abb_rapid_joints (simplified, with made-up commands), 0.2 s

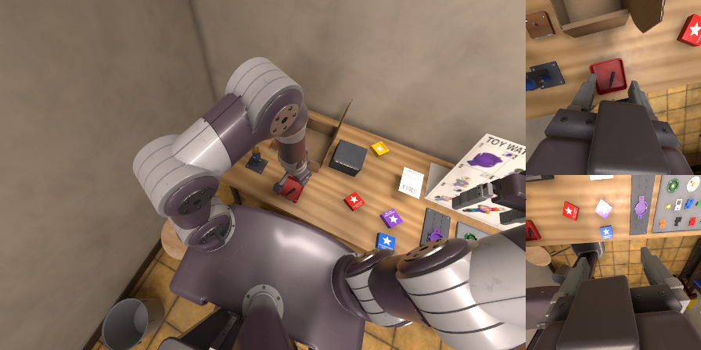R joints 42 1 18 105 0 56 -42, 305 -409 1152, 0 0 -100, 0 -100 0, 94. L joints -31 7 54 105 16 -2 -15, 350 18 937, 25 -13 -96, -50 -87 -1, 60. Torso joints 777. Base. Head 20 64. Camera -3 21 1631, 40 15 -90, 35 -94 0
T_ROB_R: MoveAbsJ [41.8,0.8,17.9,105.2,-0.1,56.1,-41.8], v10, fine, tool0;
T_ROB_R: g_MoveTo 94.0;
T_ROB_L: MoveAbsJ [-31.0,6.9,53.8,105.3,16.5,-2.5,-15.4], v10, fine, tool0;
T_ROB_L: g_MoveTo 60.1;
Set_torso [777.0];
Set_base [0.0,0.0,0.0];
Set_head [20.5,64.4];

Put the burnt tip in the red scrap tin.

T_ROB_R: MoveAbsJ [41.8,0.9,17.9,105.2,0.0,56.2,-41.8], v10, fine, tool0;
T_ROB_L: MoveAbsJ [-31.0,21.0,26.3,121.4,21.5,-1.9,-20.4], v600, fine, tool0;
Set_base [0.0,-0.1,0.0];
Set_head [20.3,64.4];
